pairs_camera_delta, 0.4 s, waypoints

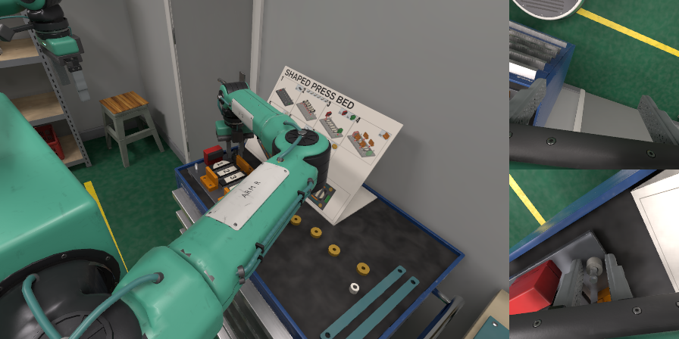R -65 -48 932, -5 77 63, 97 -12 23, 27. L -443 -201 700, -5 77 64, -73 -47 50, 110. Base. Camera 593, 5 -76 -64

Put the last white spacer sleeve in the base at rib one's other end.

R: position x=+15 y=-27 z=-47 | L: position x=+0 y=+0 z=+0 rotation rx=+0.1 ry=+0.0 rz=+0.0 | base forward=+0 left=+0 turn_left=+0.0
